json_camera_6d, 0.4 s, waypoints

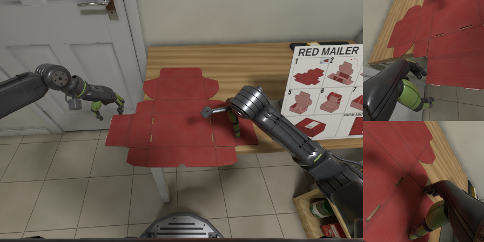R 190 1 635, 25 62 74, -2 -76 65, 96, tips 15 -12 123, 21 106 124, 4 106 125, -13 107 122, -28 104 102. L -268 -27 659, -9 63 77, -82 39 -42, 55, tips 15 -13 124, 23 -83 125, 6 -83 125, -10 -40 66, -21 -39 60. Base. Head 0 54. Camera 1332, 0 -59 -81
{"right": {"position": [0.190, 0.001, 0.635], "rotation": [-0.968, 0.180, 0.175, -0.024, -0.760, 0.649], "gripper": 0.096, "thumb": [0.015, -0.012, 0.123], "index": [0.021, 0.106, 0.124], "middle": [0.004, 0.106, 0.125], "ring": [-0.013, 0.107, 0.122], "little": [-0.028, 0.104, 0.102]}, "left": {"position": [-0.268, -0.027, 0.659], "rotation": [0.566, 0.671, -0.479, -0.819, 0.391, -0.421], "gripper": 0.055, "thumb": [0.015, -0.013, 0.124], "index": [0.023, -0.083, 0.125], "middle": [0.006, -0.083, 0.125], "ring": [-0.010, -0.040, 0.066], "little": [-0.021, -0.039, 0.060]}, "base": [0.000, 0.000, 0.000], "head": [0.000, 0.944]}

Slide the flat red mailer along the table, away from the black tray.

{"right": {"position": [0.190, 0.003, 0.639], "rotation": [-0.967, 0.184, 0.173, -0.023, -0.746, 0.665], "gripper": 0.096, "thumb": [0.015, -0.012, 0.123], "index": [0.021, 0.102, 0.126], "middle": [0.004, 0.105, 0.126], "ring": [-0.013, 0.107, 0.122], "little": [-0.028, 0.104, 0.102]}, "left": {"position": [-0.268, -0.027, 0.662], "rotation": [0.568, 0.668, -0.481, -0.818, 0.390, -0.423], "gripper": 0.060, "thumb": [0.015, -0.009, 0.124], "index": [0.024, -0.084, 0.125], "middle": [0.006, -0.084, 0.125], "ring": [-0.010, -0.040, 0.066], "little": [-0.021, -0.039, 0.060]}, "base": [-0.012, 0.000, 0.000], "head": [0.000, 0.944]}
